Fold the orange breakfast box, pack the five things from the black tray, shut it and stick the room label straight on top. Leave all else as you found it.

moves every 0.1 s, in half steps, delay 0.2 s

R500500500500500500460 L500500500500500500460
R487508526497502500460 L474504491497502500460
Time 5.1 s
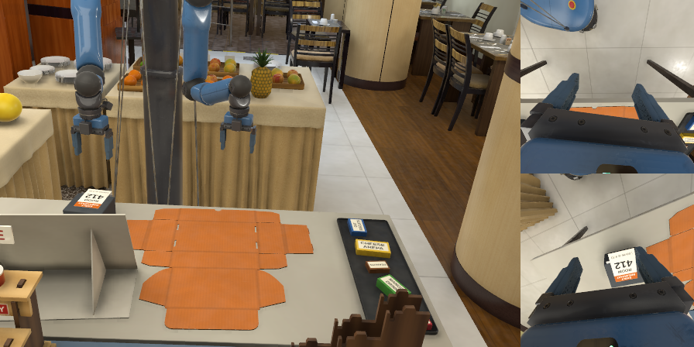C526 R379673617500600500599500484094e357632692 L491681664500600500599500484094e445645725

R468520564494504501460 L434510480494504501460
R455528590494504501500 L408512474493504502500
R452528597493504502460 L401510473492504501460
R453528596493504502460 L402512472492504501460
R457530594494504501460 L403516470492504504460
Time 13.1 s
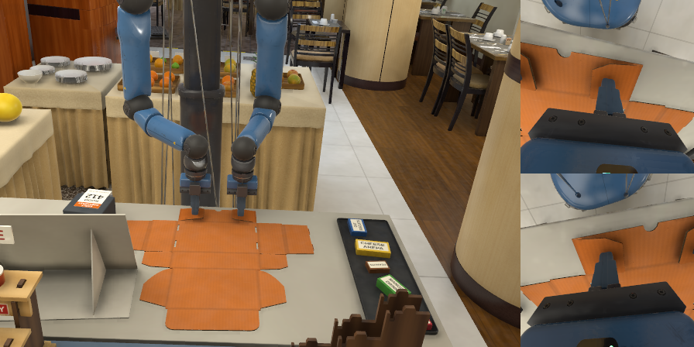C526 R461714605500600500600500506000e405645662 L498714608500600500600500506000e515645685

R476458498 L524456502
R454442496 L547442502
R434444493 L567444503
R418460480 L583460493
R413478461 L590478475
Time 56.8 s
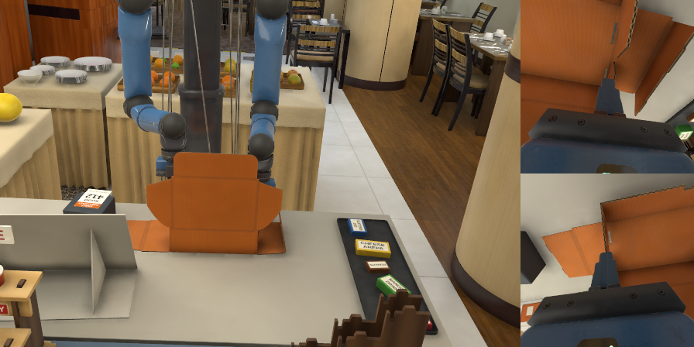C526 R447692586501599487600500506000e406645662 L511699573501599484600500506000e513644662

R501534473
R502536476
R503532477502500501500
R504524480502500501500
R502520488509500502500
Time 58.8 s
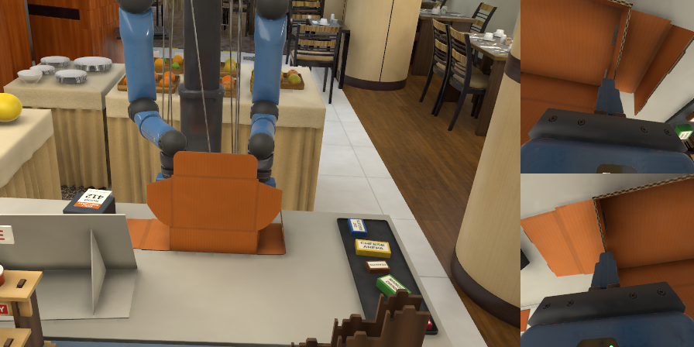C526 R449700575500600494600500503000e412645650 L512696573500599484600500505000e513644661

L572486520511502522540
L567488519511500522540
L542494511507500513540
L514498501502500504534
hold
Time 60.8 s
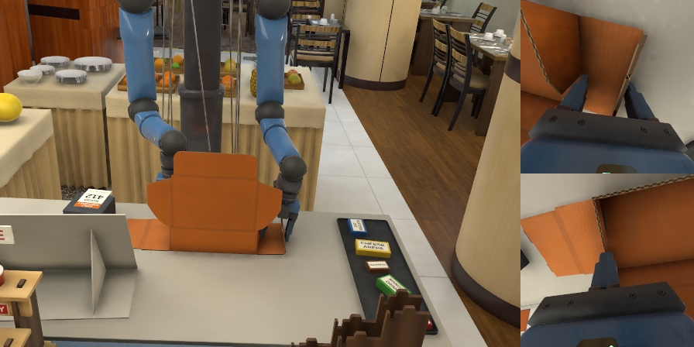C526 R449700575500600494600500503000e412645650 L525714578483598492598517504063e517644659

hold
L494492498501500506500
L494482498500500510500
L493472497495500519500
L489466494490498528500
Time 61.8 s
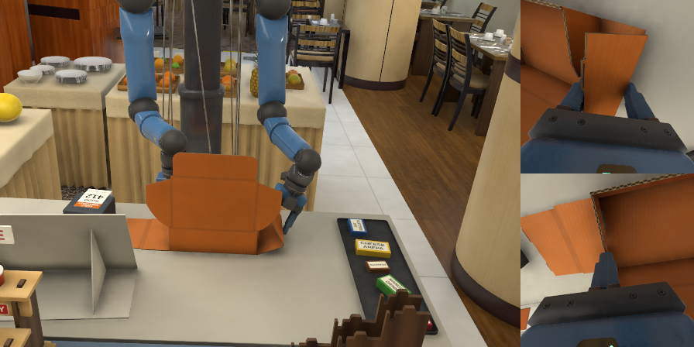C526 R449699575500600493600500503000e412645650 L523704577460590485591541503063e519644660

L456486490488494508529
L467494494493496505500
L483502496498498506500
hold
hold
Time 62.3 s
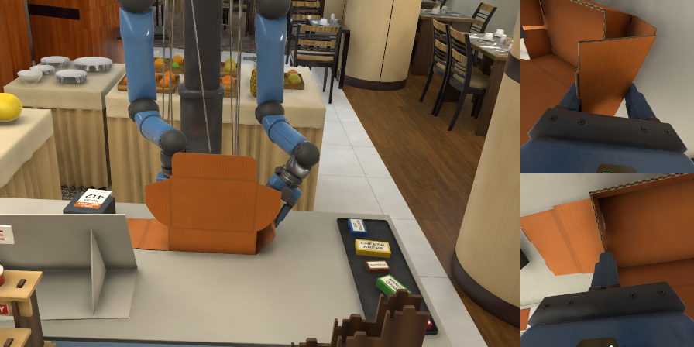C526 R449699575500600493600500503000e412645650 L516698575451583474586551503066e517645665

hold
L497498497
L485490496497498503500
L472482493495496503500
L465482492
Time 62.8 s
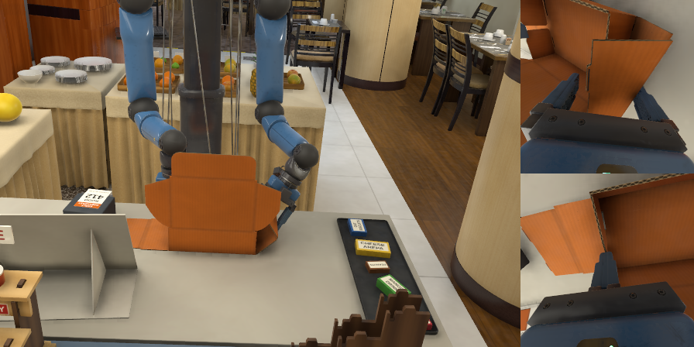C526 R449699575500600493600500503000e412645650 L514698575449582473584553503094e517645666

L463484495
L464490497
L470494496
L483498496
L493500497
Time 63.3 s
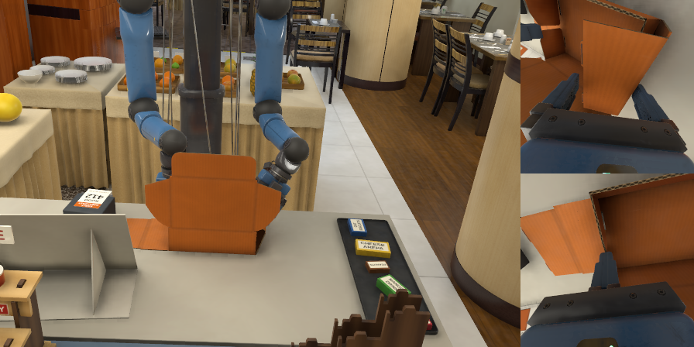C526 R449699575500600493600500503000e412645650 L506694575449581471584554503094e515645669

hold
hold
L498502496499500502488
hold
hold
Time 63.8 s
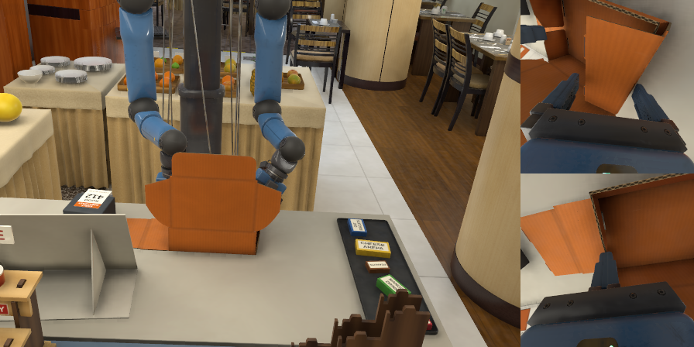C526 R449699575500600493600500503000e412645650 L504693575449581471584554503094e515645669

hold
hold
hold
L500500497500500500490
L504504498
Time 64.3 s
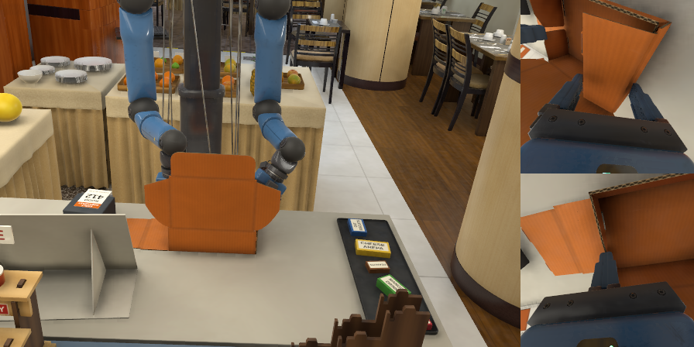C526 R449699575500600493600500503000e412645650 L504693575449580470584555503082e515645669

L507508498500500500489
L510510498501500498500
L505510497501500498500
L503506497
hold
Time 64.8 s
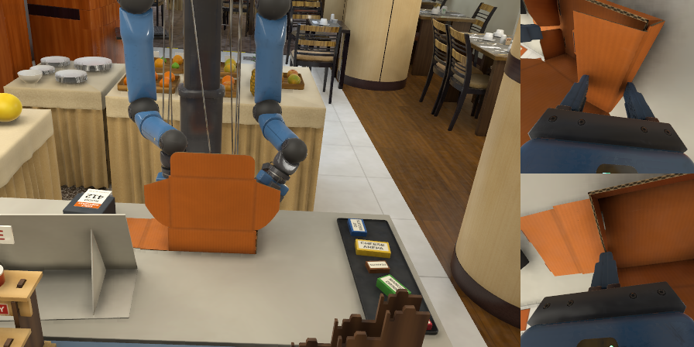C526 R449699575500600493600500503000e412645650 L506695575450581471584553503062e515645669

L500502497500500500491
hold
L497502497501500498500
L500506497502500488500
L503512497500500477500
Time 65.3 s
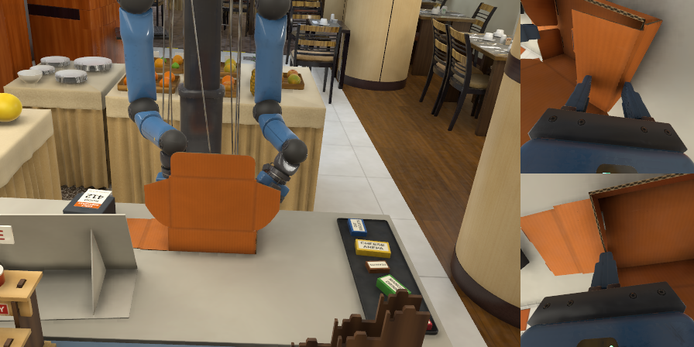C526 R449699575500600493600500503000e412645650 L507695575450581471585553503054e515645669

L503514497500500474500
L500512497501500473500
L498512499501500473500
L498510499502500476500
L500506497501500486500
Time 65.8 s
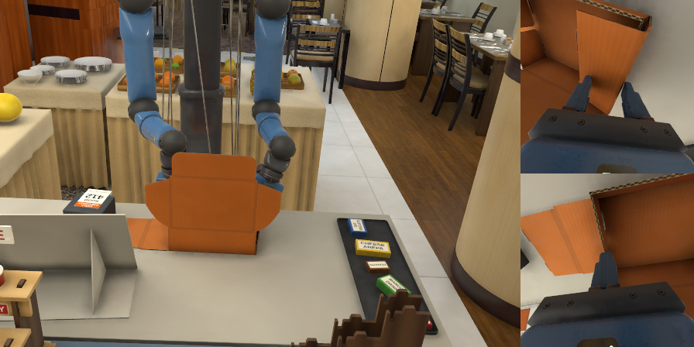C526 R449699575500600493600500503000e412645650 L507698575469591471594533503054e514645670

hold
hold
L500500497500500500494
hold
hold
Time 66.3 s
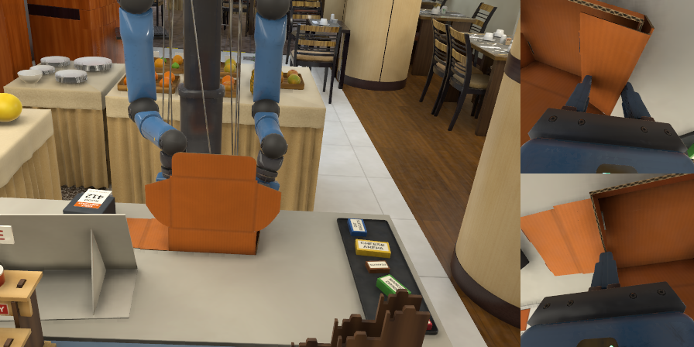C526 R449699575500600493600500503000e412645650 L507699575477593471597525503054e514645671

hold
L500504497501500498500
L498518499505502497500
L497530500509502495500
L499534502509502492500
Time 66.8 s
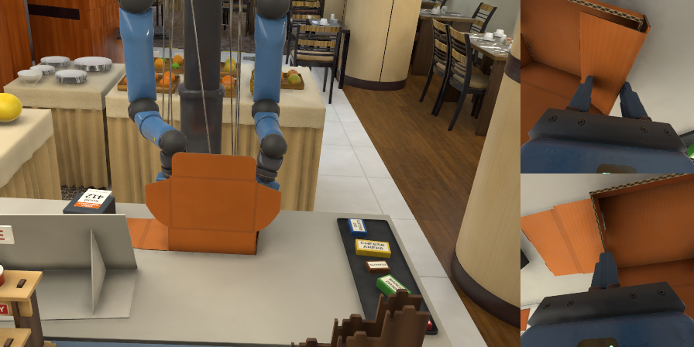C526 R449699575500600493600500503000e412645650 L507699575478593472597524503048e514645671

L499534502508500491497
L500534500506500487496
L503534500507502482500
L503532500506500479500
L504532501506500479503
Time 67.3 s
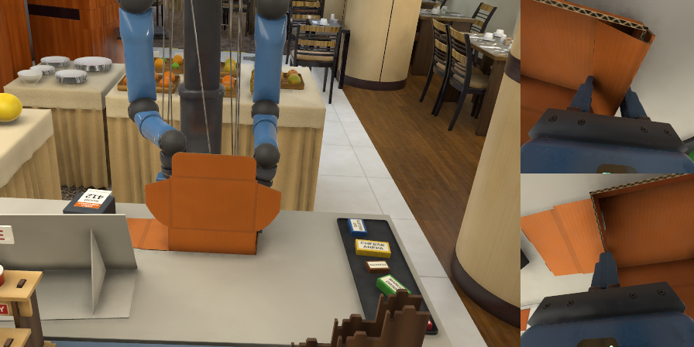C526 R449699575500600493600500503000e412645650 L507708575487597479599514503044e514645667

L504526501505500481500
L504520498502500481492
L510512498503500484500
L514504499502500488469
R493518505 L518504499
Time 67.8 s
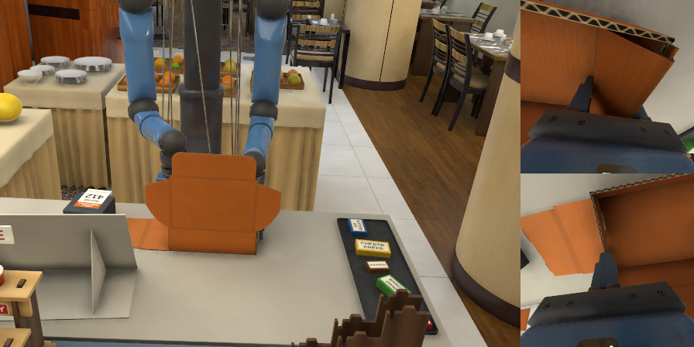C526 R449699575500600493600500503000e412645650 L508715576506598483600494503040e512645664

R493514505 L518504499501500496465
L518502499
L516500500
L511500499499498492500
R499512504 L508502499498498493500
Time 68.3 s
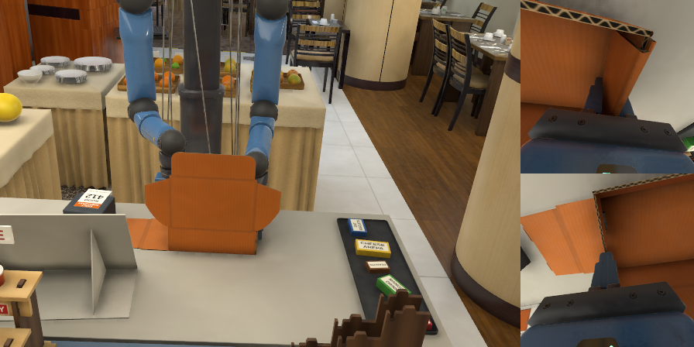C526 R448699575500600494600500503000e412645650 L511714576505598483600495502017e513645664

L504504498499498502500
L500504497498498509500
L500500497498498506500
hold
hold
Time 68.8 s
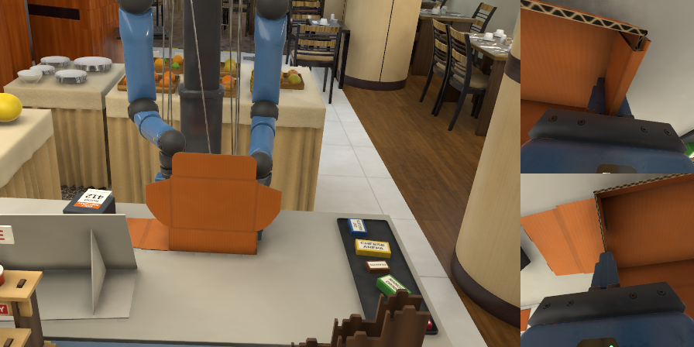C526 R448699575500600494600500504000e412645650 L511715576500599483600501503014e513645665

hold
hold
hold
hold
hold
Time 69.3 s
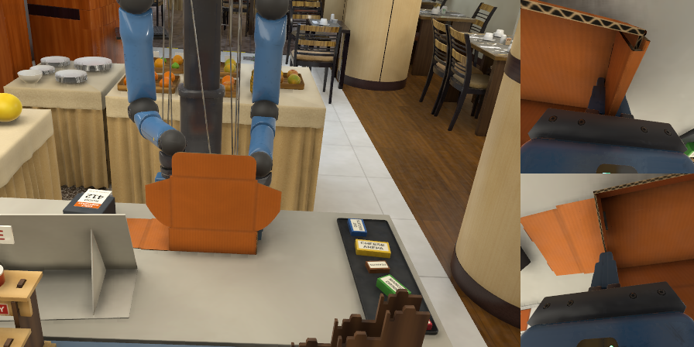C526 R448699575500600494600500503000e412645650 L511715576501599483600500503013e513645665

L502498491486498501507
L501496486472498500500
L501492483463498498500
L501490483460498498500
L501500486464498499500
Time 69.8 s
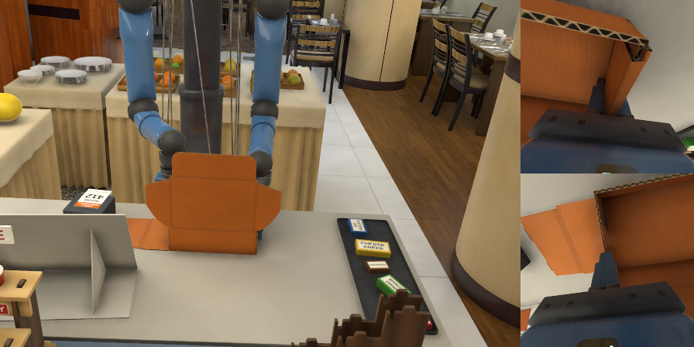C526 R448699575500600494600500504000e412645650 L511714574501596470600500503014e513645670

L501514493478498498507
L501524498
L502534501
L500540503
L500542503497500500500
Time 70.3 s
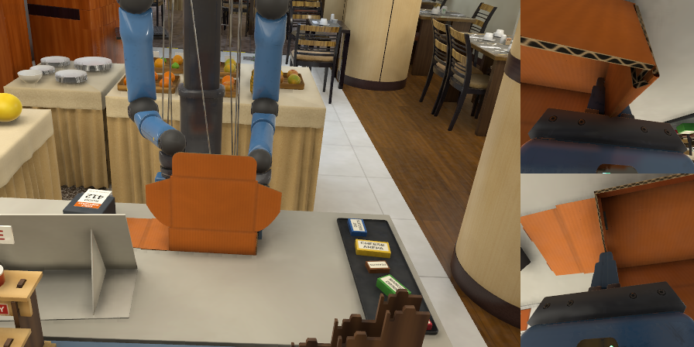C526 R448699575500600493600500504000e412644650 L511713572501590456600500504014e513645675

L500540503
hold
hold
R496478499497500500500 L502520504500500500500
R487450494494500501500 L506504505503500500500
R455470492503500500500 L529500506
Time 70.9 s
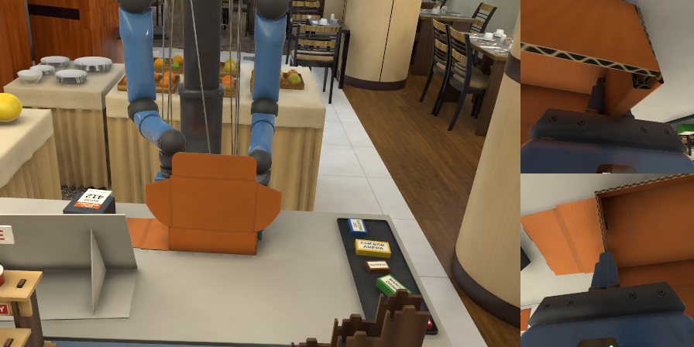C526 R448699576500600493600500503000e411645651 L511713572501590457600500503014e513645675

R422514498513500500500 L555502506
R408542503514500501500 L568502509
R409550501509500502500 L565504506
R417560497504500501500 L542510503
R428566496 L514514501
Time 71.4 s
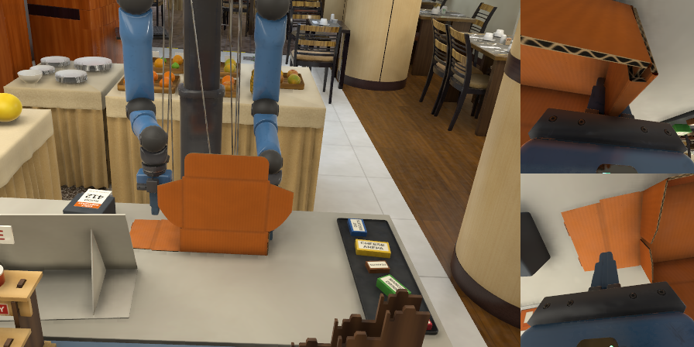C526 R433698575500600498600500504000e409645652 L521713573501591458600501503014e513646676

R458564497 L502514501
R487554500
R501538498
R507522498
R513510497
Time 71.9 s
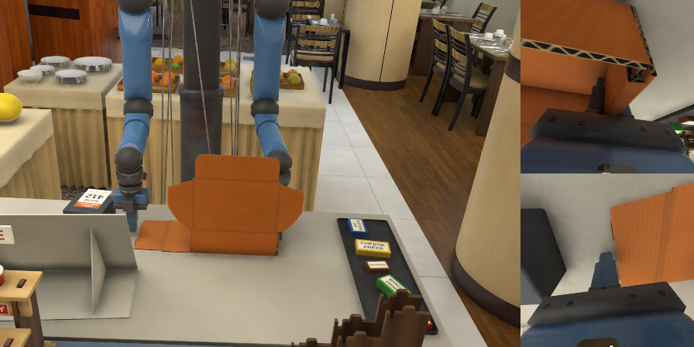C526 R418715575500600500600500504000e408645653 L526713573501591458600500504014e514645675

R517508498
R516508500
hold
hold
R513504497
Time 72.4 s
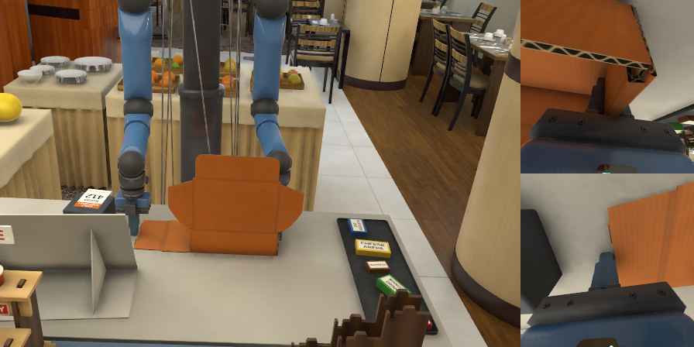C526 R419716575499600500600501504000e408645653 L526713573502591458600500504014e514645675

R514500496
R509498495
R507496495
R505492497
R506486499
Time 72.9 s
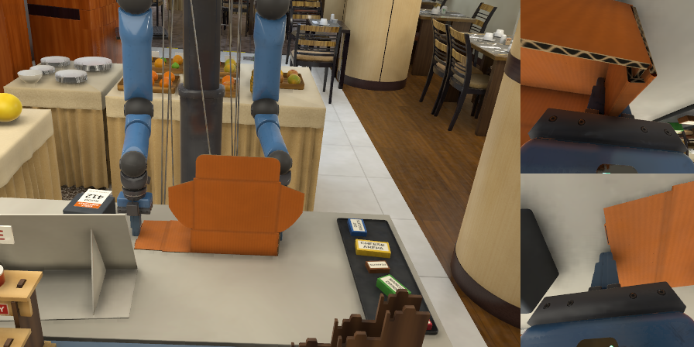C526 R421716574499600500600501504000e408645652 L527713573502591458600500504014e514645675

R507478498
R510472498
R517464498
R523460500
R531460500
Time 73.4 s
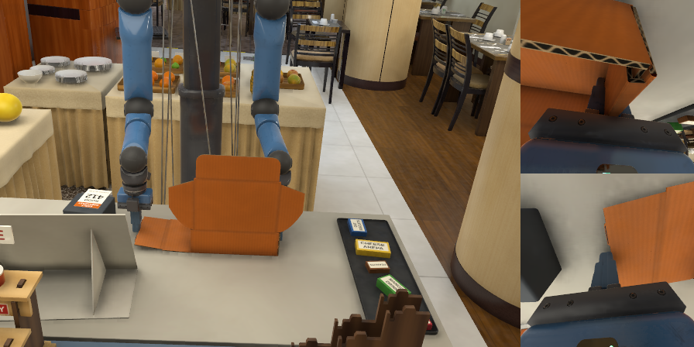C526 R421711574499600500600501504000e408645653 L527713573502591458600500504014e514645675

R537464499
R540472499
R541482500
R537490499
R521500499498500499500
